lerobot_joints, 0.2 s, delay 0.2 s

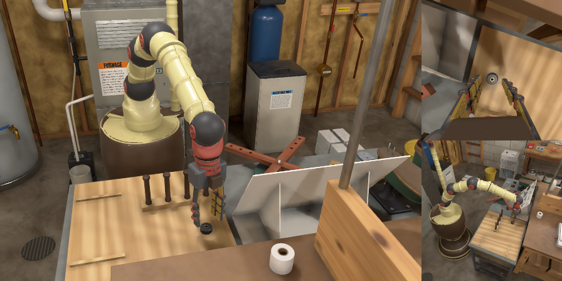R joints 7 35 19 57 0 69 -10, 762 -94 67, 0 0 -100, 5 -100 0, 52. Torso joints 38. Base. Camera 1447 -495 793, -73 44 -52, 51 86 1
{"j1.pos": 7.4, "j2.pos": 34.5, "j3.pos": 18.6, "j4.pos": 57.2, "j5.pos": 0.1, "j6.pos": 69.4, "j7.pos": -10.3, "grip.pos": 40, "t1.pos": 38.0, "forward.pos": 0.0, "left.pos": 0.0, "turn_left.pos": 0.0}

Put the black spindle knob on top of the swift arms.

{"j1.pos": 7.5, "j2.pos": 35.2, "j3.pos": 20.2, "j4.pos": 58.2, "j5.pos": 0.1, "j6.pos": 66.2, "j7.pos": -10.5, "grip.pos": 40, "t1.pos": 38.0, "forward.pos": 0.2, "left.pos": 0.0, "turn_left.pos": 0.0}
